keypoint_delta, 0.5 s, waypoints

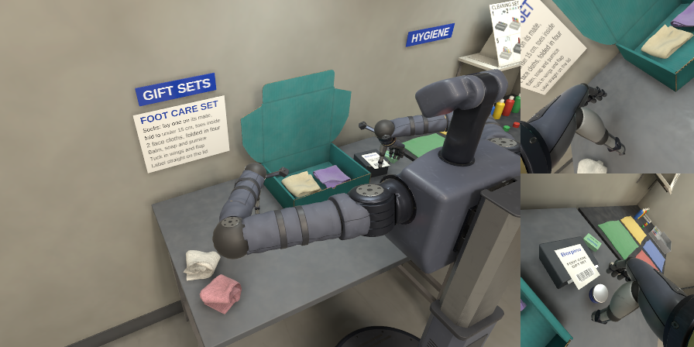R 502 876 1297, 0 100 0, 70 0 71, 84, tips 15 -2 124, 21 96 125, 4 96 125, -13 97 122, -27 95 107. L -56 846 1011, -1 100 0, 28 0 -96, 96, tips 15 13 123, 21 -106 124, 4 -106 125, -13 -107 121, -27 -101 104. Base. Camera 1809, -2 58 81, 100 3 0

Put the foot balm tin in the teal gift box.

R534556499484501516521500483t500499500i500501500m500501500r500502500l500502499 L500500500t500500500i500500500m500499499r500500500l499497498 B500500500
